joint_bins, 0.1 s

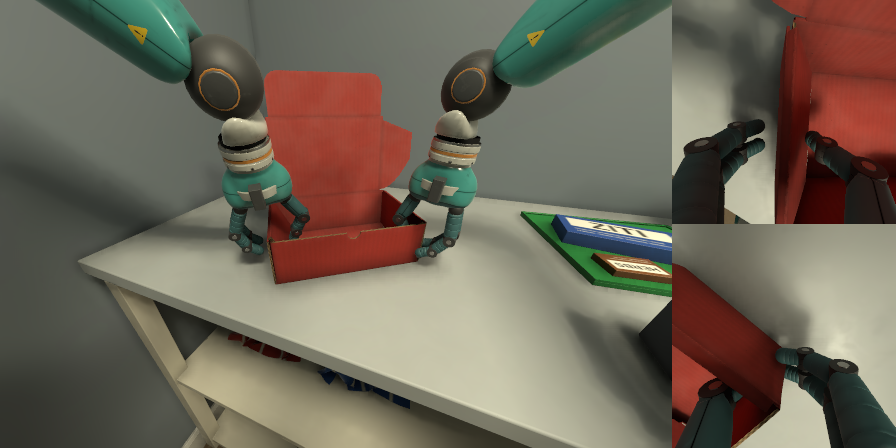R joints 105 44 -118 84 -68 47 -7, 522 -145 852, 6 8 -100, -54 -83 -10, 4, tips 0 -19 147, 12 0 137, -12 3 144. L joints 107 41 -116 95 -95 46 4, 527 106 863, 29 -1 -96, 24 -97 9, 43, tips 0 32 146, 12 -29 146, -12 -29 146. Torso joints 483. Base. Head 0 28. Camera 199 0 1067, 88 0 -47, 0 -100 0

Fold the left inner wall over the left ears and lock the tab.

128 128 128 128 128 128 128 0 128 128 128 128 128 128 128 128 128 128 128 128 128 128 128 128 78 128 128 128 128 128 128 128 128 128 128 128 128 128 128 128
